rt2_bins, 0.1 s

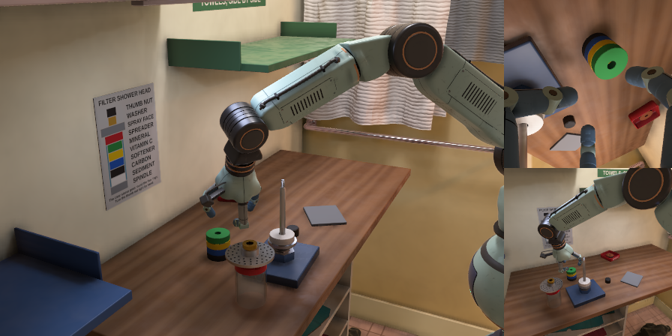R 526 307 120, 27 -29 -92, 66 -63 40, 64, tips 0 -20 134, 44 25 147, -44 25 147. Base. Camera 8 1182 599, 45 -83 -34, -88 -47 -1

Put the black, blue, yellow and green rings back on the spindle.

0 133 133 118 127 128 122 140 128 128 128 128 128 128 128 128 128 128 128 128
